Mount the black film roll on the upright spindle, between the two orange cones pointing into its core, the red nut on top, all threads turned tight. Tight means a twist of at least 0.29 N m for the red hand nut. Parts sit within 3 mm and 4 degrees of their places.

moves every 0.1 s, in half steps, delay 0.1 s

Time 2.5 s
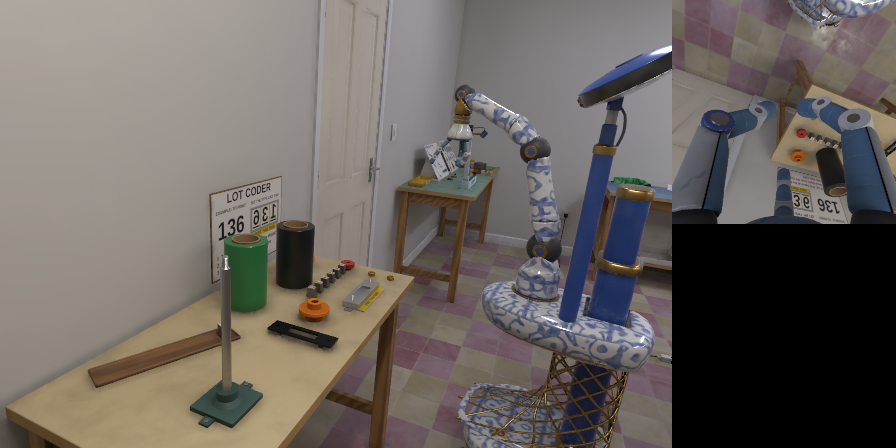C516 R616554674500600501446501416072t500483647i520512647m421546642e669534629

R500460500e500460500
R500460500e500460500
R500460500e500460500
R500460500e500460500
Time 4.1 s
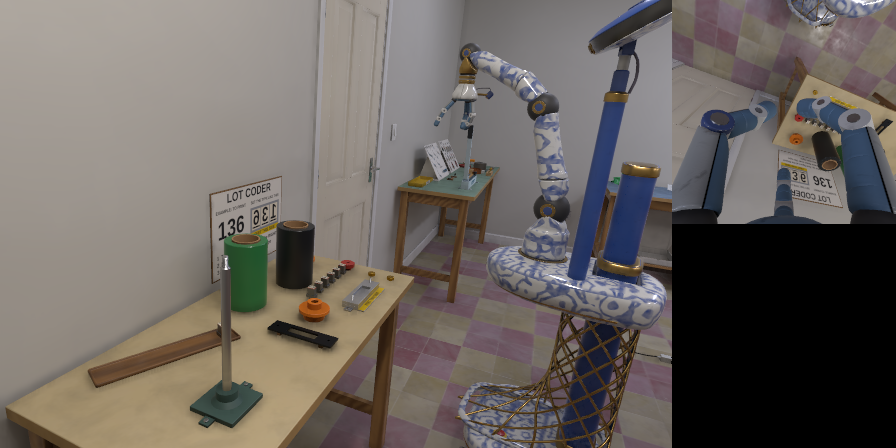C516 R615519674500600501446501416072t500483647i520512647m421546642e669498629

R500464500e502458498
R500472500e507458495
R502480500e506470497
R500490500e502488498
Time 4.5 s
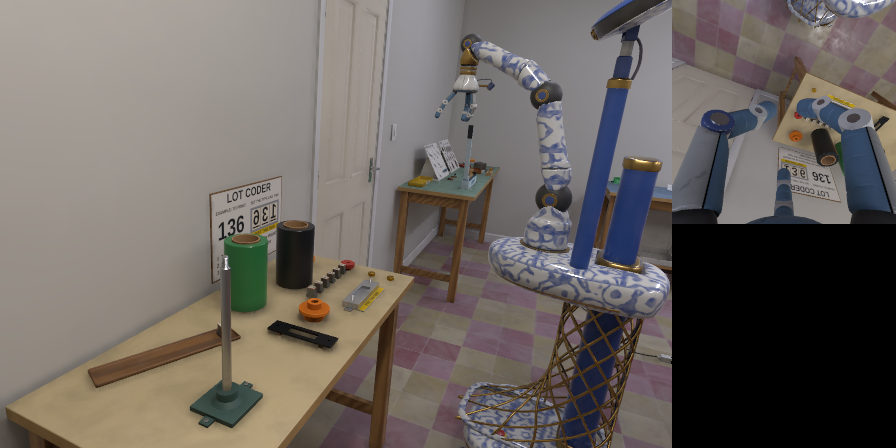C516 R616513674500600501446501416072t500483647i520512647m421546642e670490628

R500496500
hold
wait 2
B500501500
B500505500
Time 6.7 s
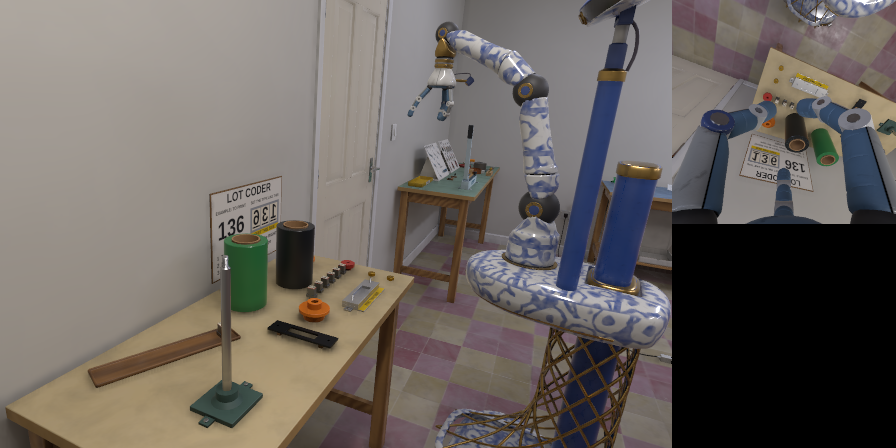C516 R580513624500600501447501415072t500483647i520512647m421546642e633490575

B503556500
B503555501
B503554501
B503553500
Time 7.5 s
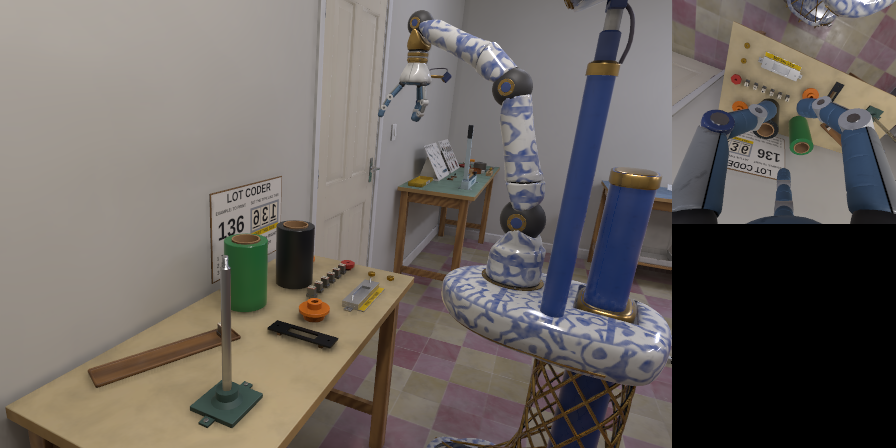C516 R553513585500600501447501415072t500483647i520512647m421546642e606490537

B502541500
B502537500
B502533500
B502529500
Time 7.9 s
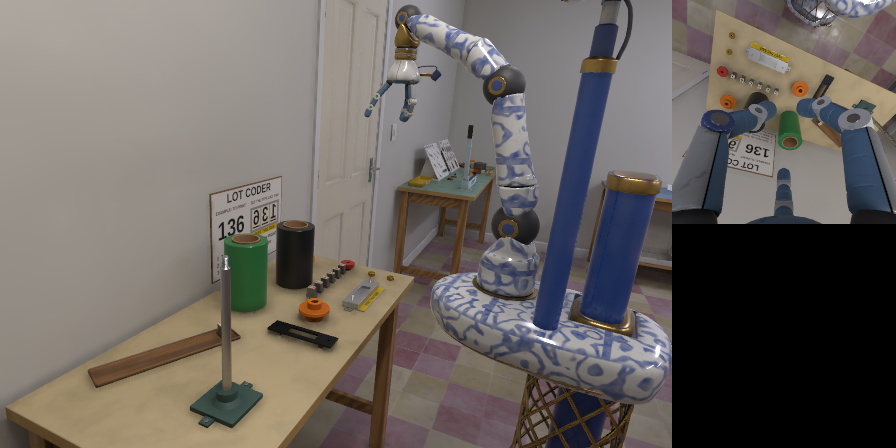C516 R542513570500600501447501415072t500483647i520512647m421546642e596490523

B502525500
B501521500
B501516500
B500511500
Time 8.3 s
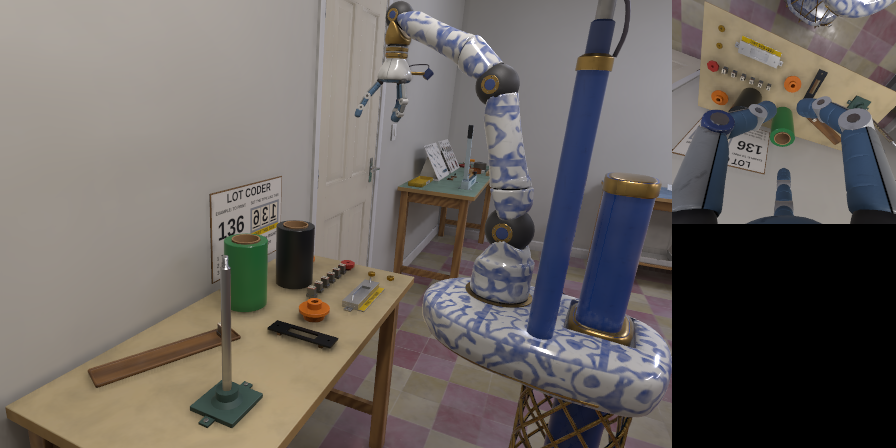C516 R536513562500600501447501415072t500483647i520512647m421546642e591490516

B500506500
hold
hold
R494518503
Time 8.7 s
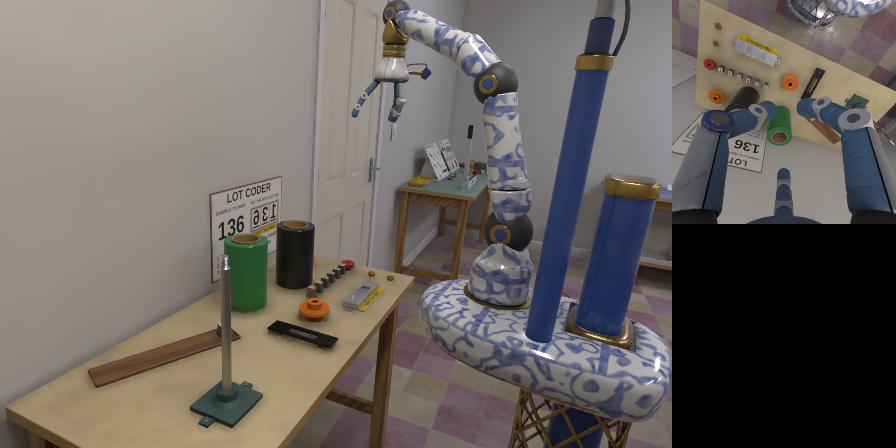C516 R535513560500600501447501415072t500483647i520512647m421546642e590490514

R485540504498502502500
R476566511492510513500
R468590518483520524500
R466608518474528533500
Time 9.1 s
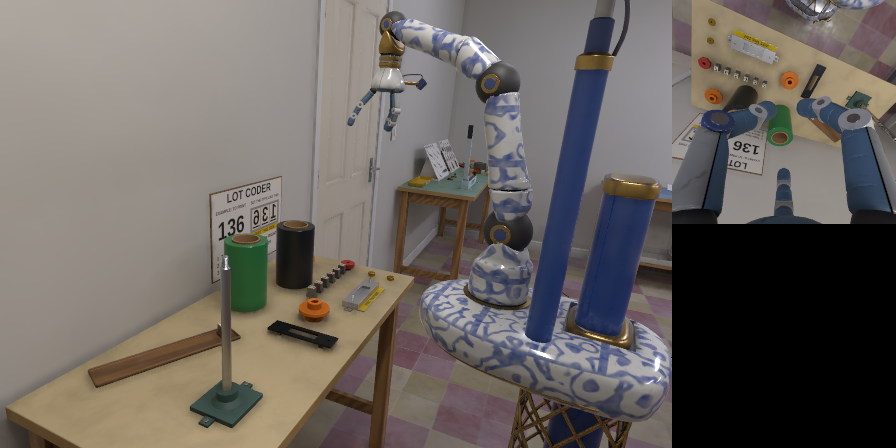C516 R531524562494600496443493418072t500483647i520512647m421546642e593489513

R464620518467532538500
R468622514463536540500
R473626511457536539500
R479628506455534537500
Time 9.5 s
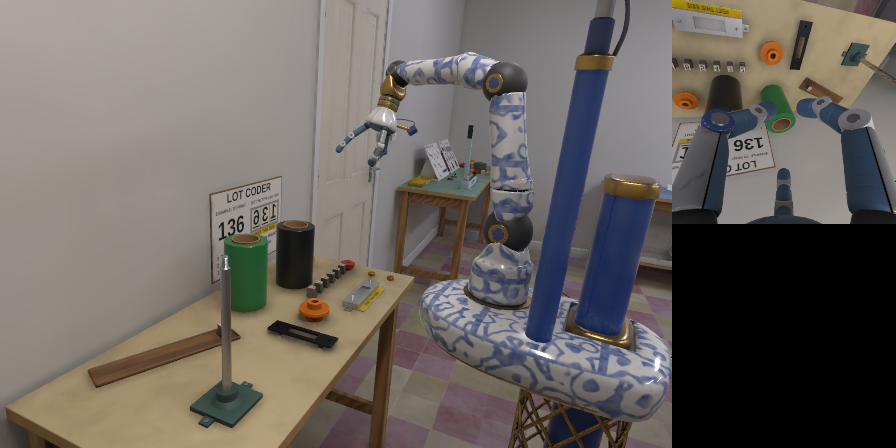C516 R523550564464590476432457441072t500483647i520512647m421546642e594489515

R482630502454532535500
R486630498454528533500
R488630497456524529500
R491630491459520523500
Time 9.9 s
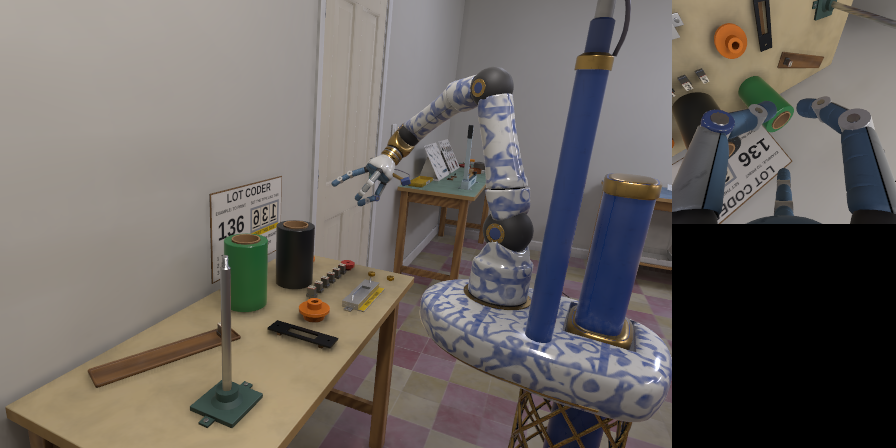C516 R518579563437566459437426477072t500483647i520512646m421546642e587495530

R493630487463516520500
R494632485472512515500
R494630483483508510500
R494628481491504505500
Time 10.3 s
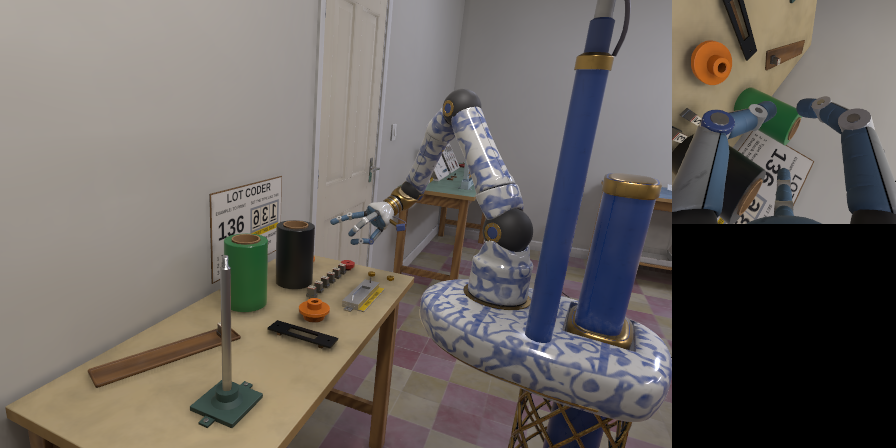C516 R516607560425545452447415503072t500483647i520512647m421546642e577511553

R496624479
R496610479
R494590481e470568535
R494564485
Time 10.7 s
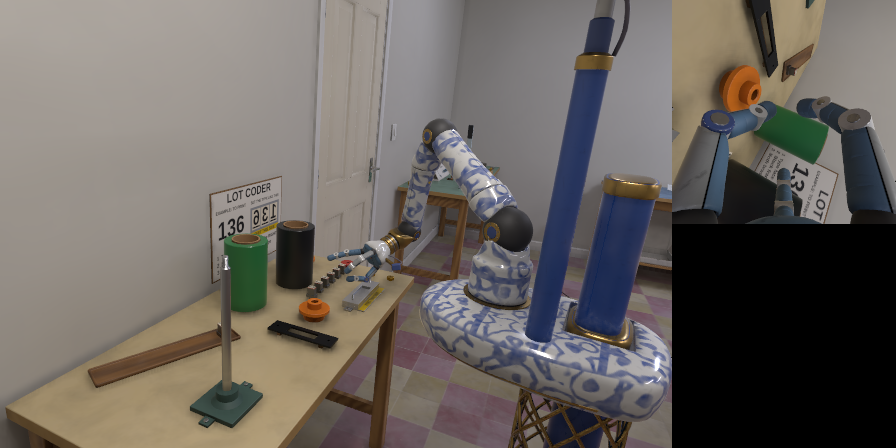C516 R515633555424542451449414506072t500483647i520512646m421546642e570529566

R493540489
R497518494
R500506498
hold
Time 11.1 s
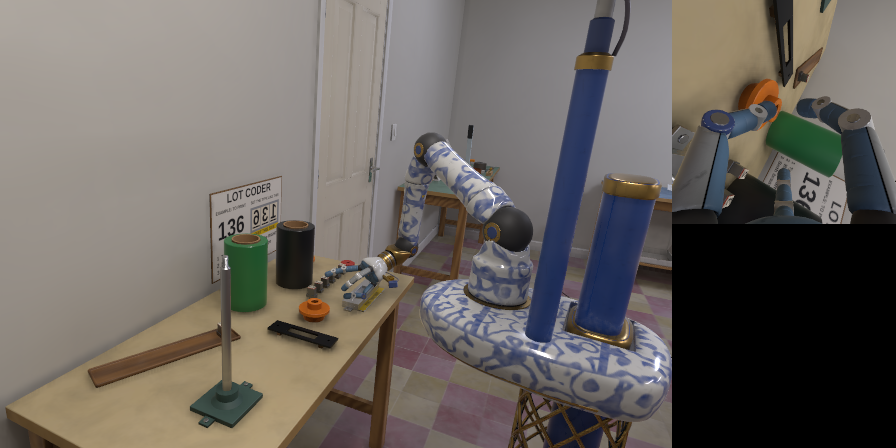C516 R514641553424543451448415505072t500483647i520512647m421546642e568534567

hold
R496512498
R491528493
R483540488500502500500
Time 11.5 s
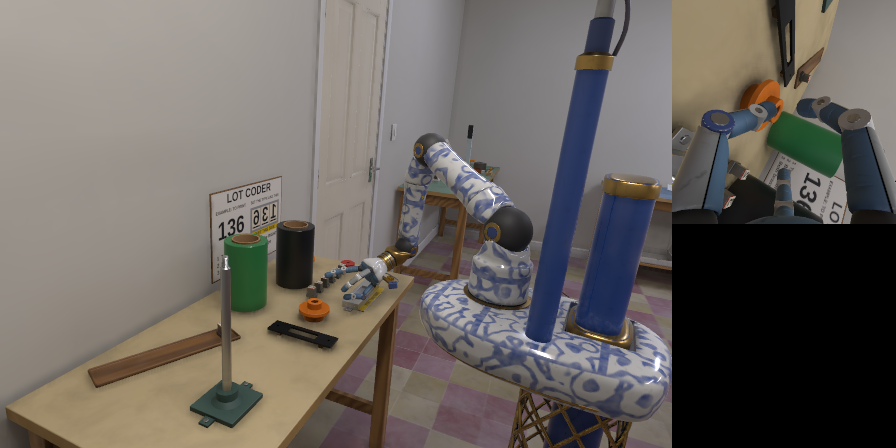C516 R513643553424543451448415505072t500483647i520512647m421546642e567537568

R478546483
R468544480
R460538477
R460526477
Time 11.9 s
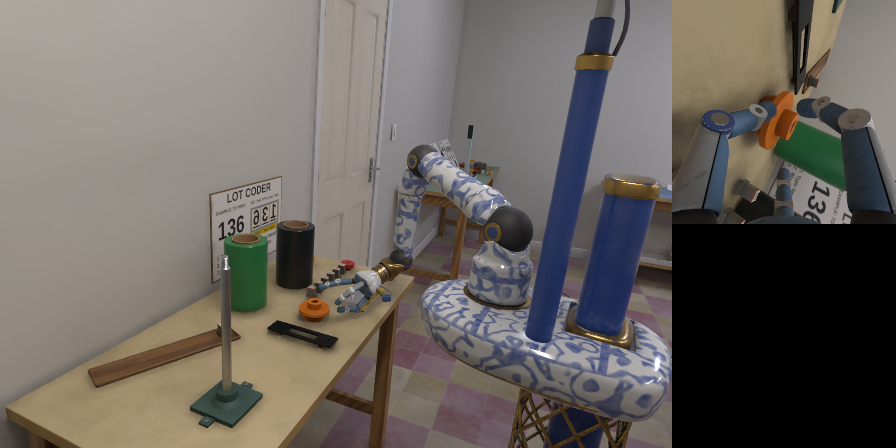C516 R507653549424543452448415506072t500483647i520512646m421546642e562546570

R464512480
R472504483
R481502490
R491500495
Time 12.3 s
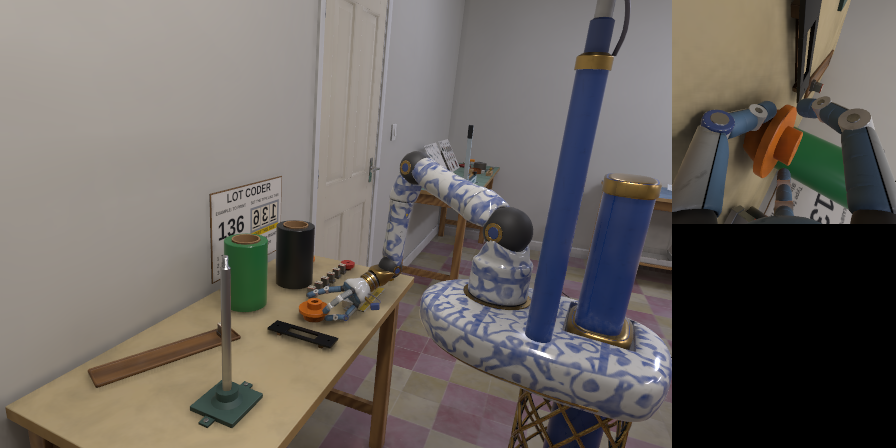C516 R500656545424543452448415505072t500483647i520512646m421546642e559548568

hold
R500498500
hold
Rm505497503
Rm509495504
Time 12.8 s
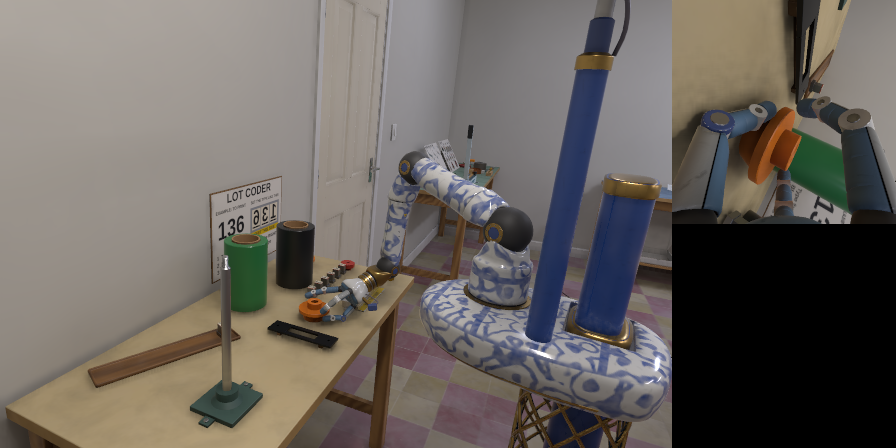C516 R499656544424543452448415505072t500483647i520512646m421545642e559548568

Rm519489508
Rm518490507
Rm516491505
Rm512494502
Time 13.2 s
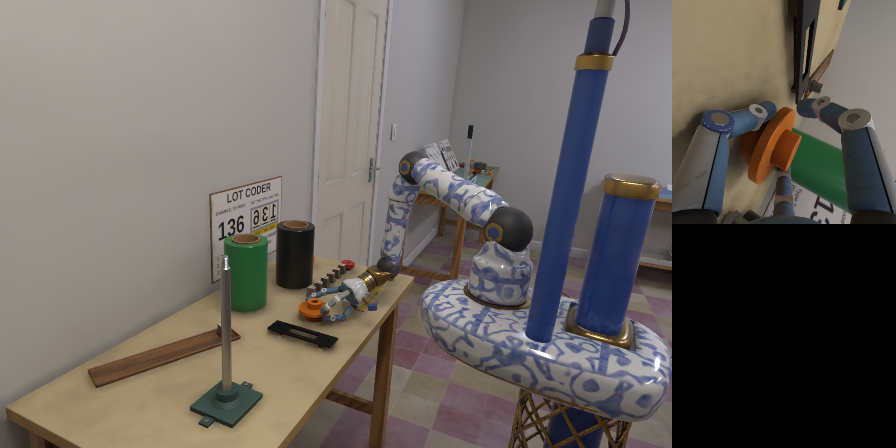C516 R499656544424543452448415505059t500482647i520512647m438536650e559548568

Rt500501499m512493501
Rm512492501
Rt500503498m513491501
Rm514490501
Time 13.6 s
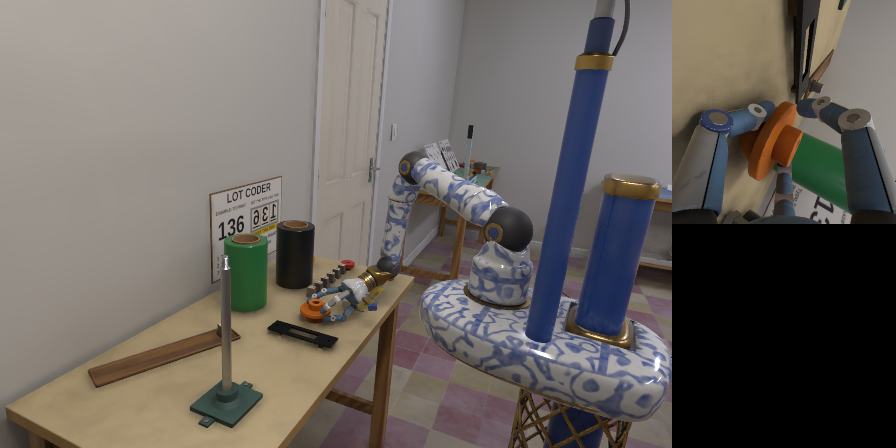C516 R499656544424543452448415506054t500481647i520512646m445532650e559548568

Rt500505498m515489501
Rt500506498
hold
R500496500498500500500
R500480498496500500500
R497456496490502497500
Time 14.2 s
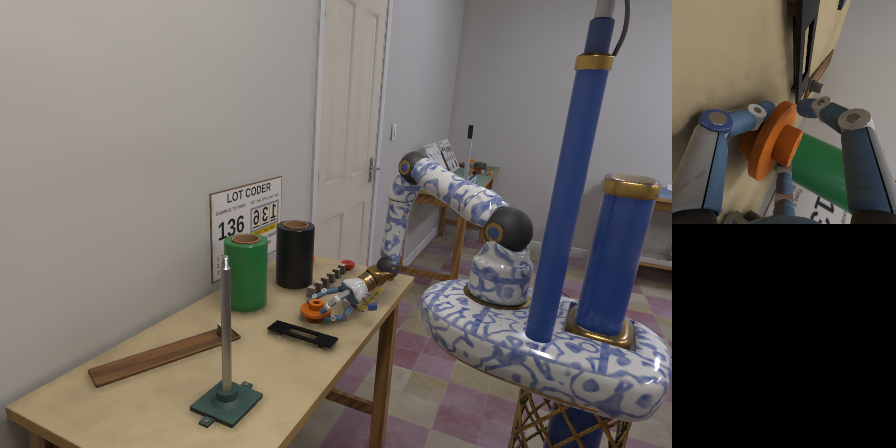C516 R499655544424543451448415507054t500481647i520512646m446531650e559546568

R486430484471506490500
R474410469450508484500
R461400455434508476500e494452469
R452398444423508469500
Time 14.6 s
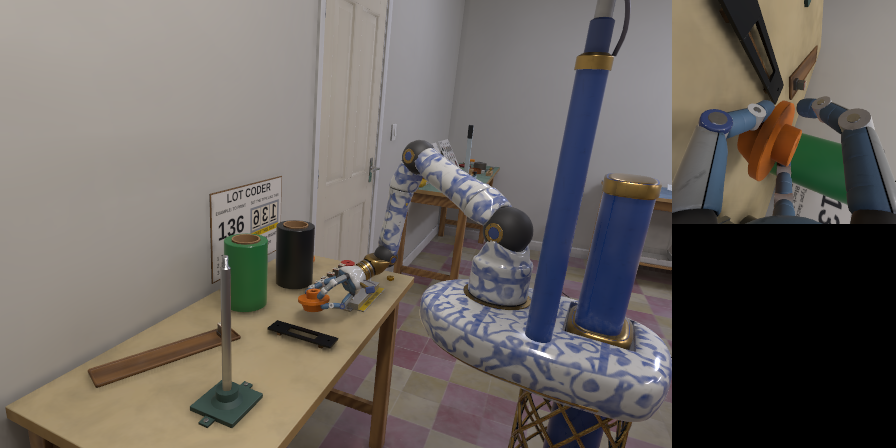C516 R495638539425536445441426532054t500481647i520512647m446531650e560535562

R447404437418506462500
R447408435414502458500
R448412431413498455500
R448414429413494449500
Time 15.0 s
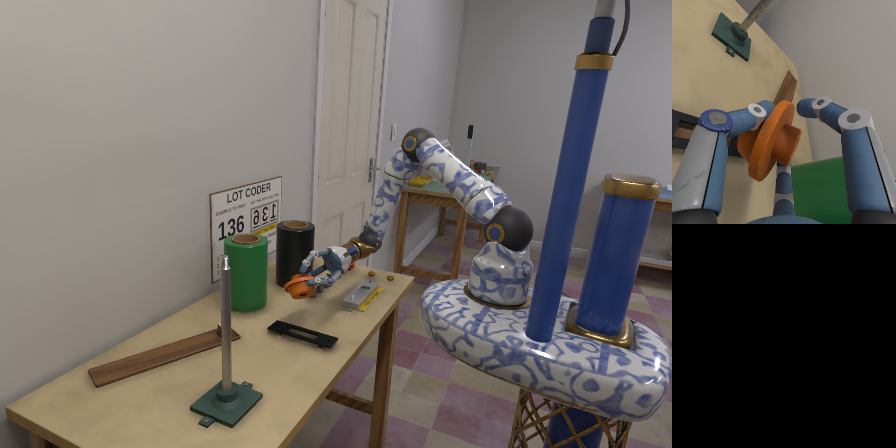C516 R483617525431519430428479566054t500481647i520512647m446531650e557530556

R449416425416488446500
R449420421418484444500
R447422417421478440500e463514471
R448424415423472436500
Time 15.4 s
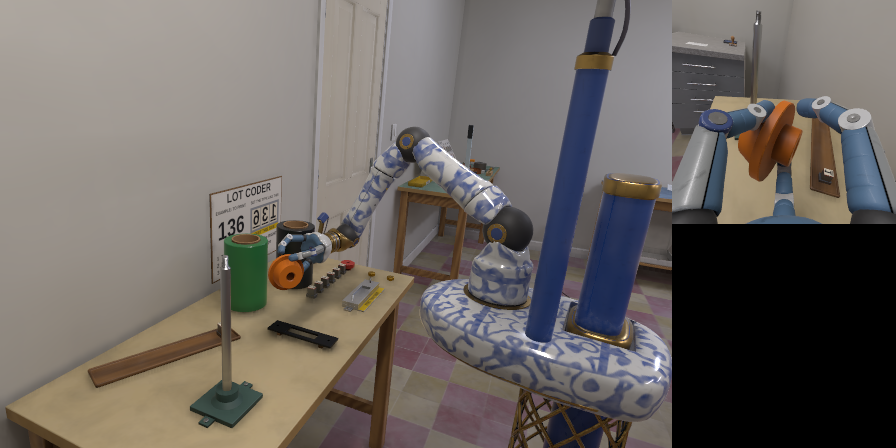C516 R472598507442497418429550549053t500481647i520512647m446532650e550531551

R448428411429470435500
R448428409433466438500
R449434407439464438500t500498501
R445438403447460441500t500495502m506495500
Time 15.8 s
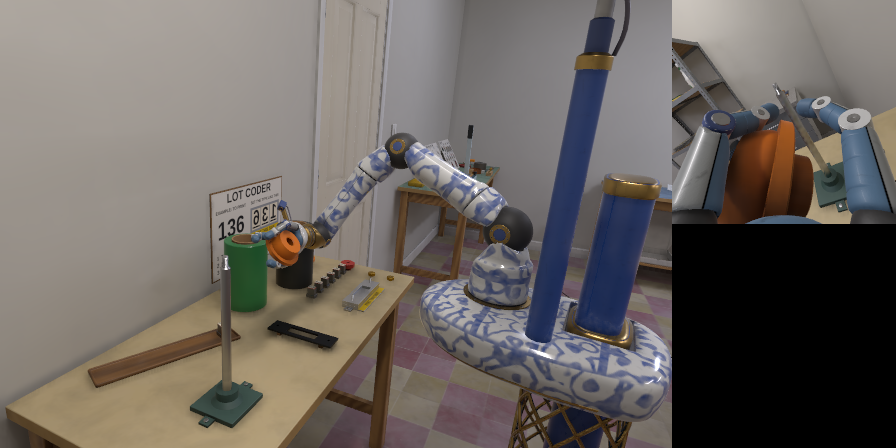C516 R460581487457476413459591495040t500487645i520512647m458524651e541536543

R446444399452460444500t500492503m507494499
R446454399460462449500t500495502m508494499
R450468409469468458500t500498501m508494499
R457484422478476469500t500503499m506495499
